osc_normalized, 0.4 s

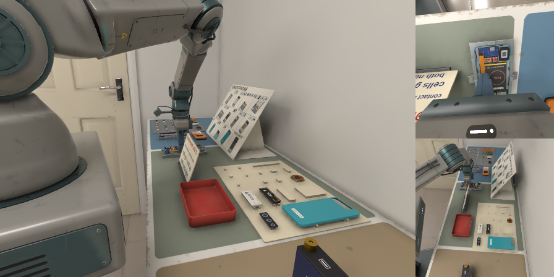R 470 429 33, 0 1 -100, 25 97 1, 0. Base. Camera 148 -350 323, 48 83 -29, 87 -49 1

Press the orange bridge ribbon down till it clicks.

[0.006, -0.003, 0.183, 0.000, 0.000, 0.000, 1.00, 0.000, 0.000, 0.000]
